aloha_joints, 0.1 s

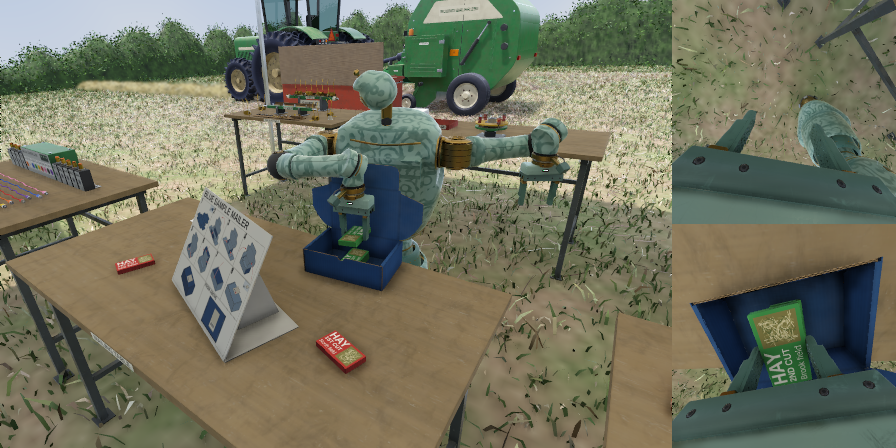R joints 107 10 -81 88 -130 120 42, 521 10 119, 0 3 -100, -9 -100 -3, 58. L joints 109 129 -70 133 -128 138 -30, 218 502 164, -1 0 -100, 30 -95 0, 76. Torso joints 180. Base. Camera 1479 347 623, -84 -35 -42, -37 93 -4
[1.904, 2.250, -1.214, 2.315, -2.234, 2.415, -0.519, 0.69, 1.865, 0.177, -1.420, 1.537, -2.274, 2.095, 0.738, 0.53, 0.180, 0.000, 0.000, 0.000]

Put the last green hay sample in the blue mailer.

[1.899, 2.253, -1.192, 2.312, -2.227, 2.426, -0.529, 0.69, 1.859, 0.184, -1.416, 1.554, -2.281, 2.090, 0.747, 0.50, 0.176, 0.000, 0.000, 0.001]
